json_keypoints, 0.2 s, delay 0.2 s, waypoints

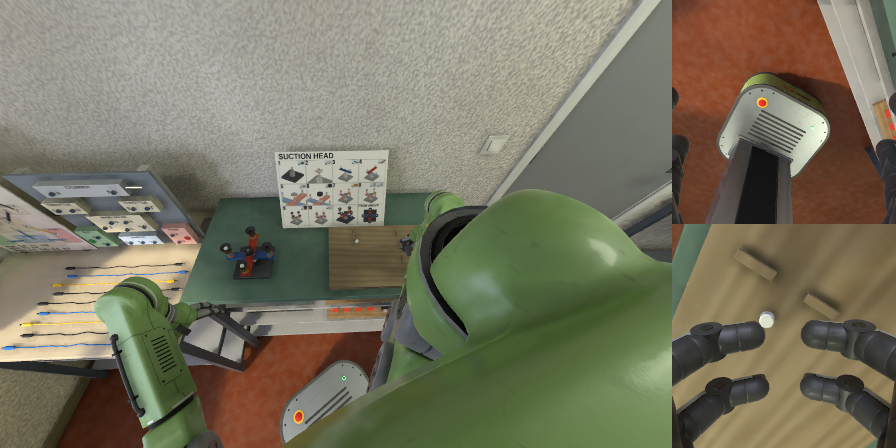R 257 -493 69, 1 1 -100, 100 1 1, 19, tips 19 -18 131, 18 18 131, -18 17 131, -18 -18 131. L 435 190 70, 0 0 -100, 48 -88 0, 126, tips 18 74 147, 18 -74 147, -18 -74 147, -18 74 147. Base. Head -35 52. Camera 93 -44 746, 51 -35 -78, -57 -82 0
{"right": {"points": [255.9, -494.0, 189.3, 237.2, -493.5, 69.2, 276.5, -493.1, 69.5], "thumb": [18.6, -17.7, 131.1], "index": [18.4, 17.6, 131.1], "middle": [-18.4, 17.4, 130.9], "ring": [-18.4, -17.6, 130.8]}, "left": {"points": [435.1, 190.0, 190.0, 470.0, 125.9, 69.9, 399.9, 254.1, 70.0], "thumb": [18.4, 74.0, 146.6], "index": [18.4, -74.1, 146.5], "middle": [-18.4, -74.1, 146.5], "ring": [-18.4, 74.1, 146.5]}, "base": [0.0, 0.0, 0.000], "head": [-0.610, 0.901]}

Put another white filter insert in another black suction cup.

{"right": {"points": [243.2, -507.4, 181.1, 223.8, -507.3, 61.1, 262.8, -507.8, 61.1], "index": [18.4, 17.7, 131.0], "middle": [-18.4, 17.1, 131.0], "ring": [-18.4, -17.3, 131.0]}, "left": {"points": [435.5, 189.5, 189.9, 470.2, 125.8, 69.6, 400.2, 254.0, 70.2]}, "base": [0.1, 0.1, 0.000]}
